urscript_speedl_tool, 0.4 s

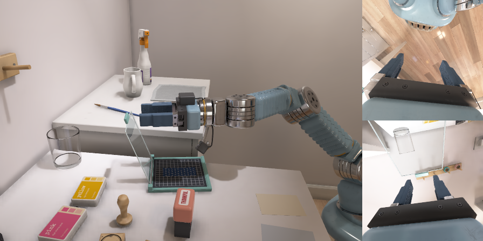R -77 261 624, -100 3 -6, 6 -1 -100, 54. L 578 274 533, 0 100 0, 61 0 -79, 94. Camera 1179, 1 40 92, 100 -2 0

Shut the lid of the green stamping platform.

speedl(in_tool([-0.007, 0.000, 0.004, 0.00, -0.05, -0.02]), a=5) # right
rq_move(109) # right
speedl(in_tool([0.000, 0.000, 0.000, 0.00, 0.00, 0.00]), a=5) # left
rq_move(0) # left
